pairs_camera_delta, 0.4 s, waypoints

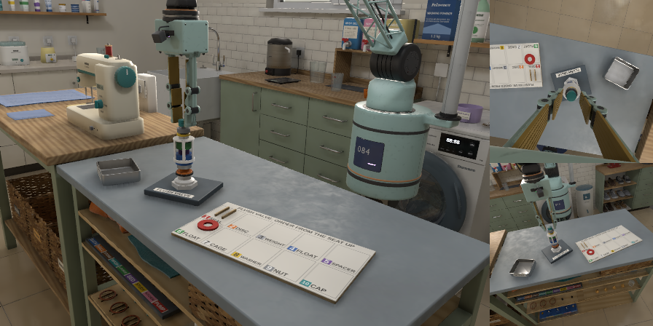R -163 -127 1115, -3 94 33, -70 -26 67, 46. Camera 477, 3 -94 -33

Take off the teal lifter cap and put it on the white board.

position x=+0 y=+0 z=+0 rotation rx=-0.1 ry=+0.0 rz=+0.1 grip=-40
